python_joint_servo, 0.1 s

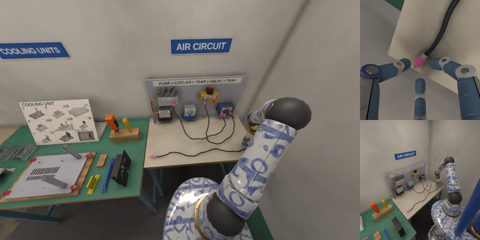R joints 46 40 9 102 -41 38 -7, 405 -377 41, -10 -32 -94, 100 -1 -10, 35, tips 0 -25 146, 22 13 147, -22 13 146. Torso joints 560. Base. Camera 20 143 735, 69 -6 -72, -9 -100 0
arm.servo_j([0.802, 0.693, 0.166, 1.779, -0.720, 0.669, -0.114])
arm.gripper.move(0.035)
arm.move_thumb(0.000, -0.025, 0.146)
arm.move_index(0.022, 0.013, 0.147)
arm.move_middle(-0.022, 0.013, 0.146)
torso.move(0.560)
base.move(0.000, 0.000, 0.000)

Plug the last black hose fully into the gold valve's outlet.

arm.servo_j([0.784, 0.735, 0.140, 1.782, -0.747, 0.624, -0.085])
arm.gripper.move(0.028)
arm.move_thumb(0.000, -0.021, 0.147)
arm.move_index(0.017, 0.010, 0.147)
arm.move_middle(-0.019, 0.011, 0.147)
